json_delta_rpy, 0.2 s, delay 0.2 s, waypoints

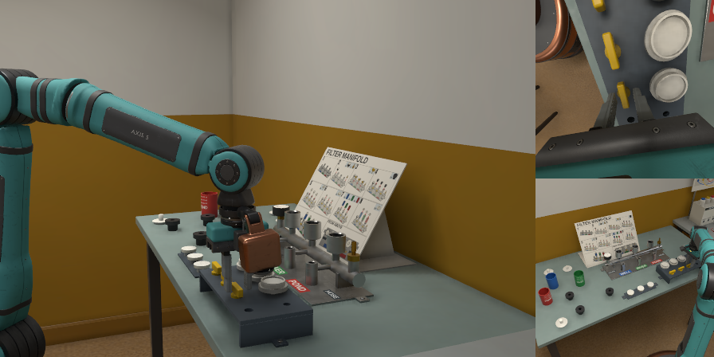R 561 -337 71, 0 0 -100, 99 13 0, 30. Camera 380 -1315 439, 24 96 -16, 97 -24 0

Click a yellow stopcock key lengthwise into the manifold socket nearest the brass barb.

{"arm": {"position": {"x": -0.3, "y": -0.2, "z": -6.4}, "rotation": {"roll": 0.1, "pitch": 0.0, "yaw": -0.5}}}
